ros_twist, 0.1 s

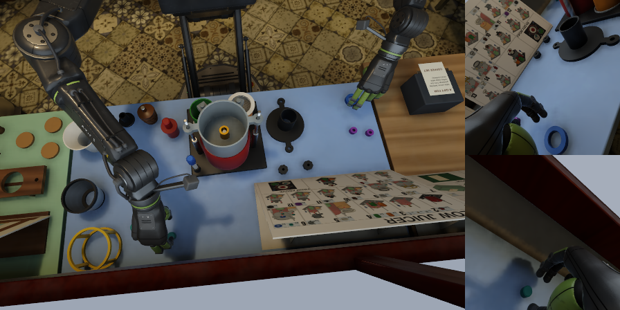R 699 -175 869, 0 0 -100, 99 -12 0, 39, tips 15 20 124, 24 74 125, 6 74 125, -10 40 66, -22 39 60. L 362 437 811, 3 2 -100, -84 54 -1, 60, tips 15 -10 125, 24 -84 126, 6 -85 125, -10 -40 66, -21 -39 60. Base. Camera 722 1 1513, -29 2 -96, 13 99 -2

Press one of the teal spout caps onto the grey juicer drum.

right_twist: {linear: {x: 0.054, y: -0.045, z: -0.132}, angular: {x: 0.01, y: 0.01, z: 0.20}}
right_gripper: {position: 0.039}
right_thumb: {thumb_x: 0.000, thumb_y: 0.000, thumb_z: 0.000}
right_index: {index_x: 0.000, index_y: 0.000, index_z: 0.000}
right_middle: {middle_x: 0.000, middle_y: 0.000, middle_z: 0.000}
right_ring: {ring_x: 0.000, ring_y: 0.000, ring_z: 0.000}
right_little: {little_x: 0.000, little_y: 0.000, little_z: 0.000}
left_twist: {linear: {x: 0.000, y: 0.000, z: 0.000}, angular: {x: 0.00, y: 0.00, z: 0.00}}
left_gripper: {position: 0.060}
left_thumb: {thumb_x: 0.000, thumb_y: 0.000, thumb_z: 0.000}
left_index: {index_x: 0.000, index_y: 0.000, index_z: 0.000}
left_middle: {middle_x: 0.000, middle_y: 0.000, middle_z: 0.000}
left_ring: {ring_x: 0.000, ring_y: 0.000, ring_z: 0.000}
left_little: {little_x: 0.000, little_y: 0.000, little_z: 0.000}
cmd_vel: {linear: {x: 0.000, y: 0.000}, angular: {z: 0.00}}
